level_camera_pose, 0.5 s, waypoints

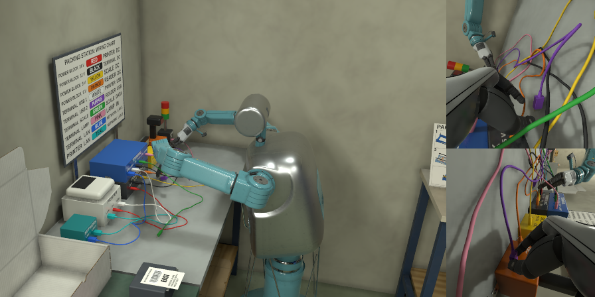R -234 935 2181, -74 66 11, -18 -5 -98, 4, tips 16 34 124, 16 60 126, 7 45 63. L -248 932 1861, -36 92 18, -35 5 -94, 16, tips 16 -25 124, 16 -69 125, 7 -43 74. Base. Camera 974, 2 40 92, 100 -4 0
R441734795426566511482495402004t500500500i500500500m500500500 L438733715464592518465505406016t500500500i500500500m500500500 B500500500

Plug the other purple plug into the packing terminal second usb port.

R439734797426567503491495401000t505539479i508461478 Li500500501
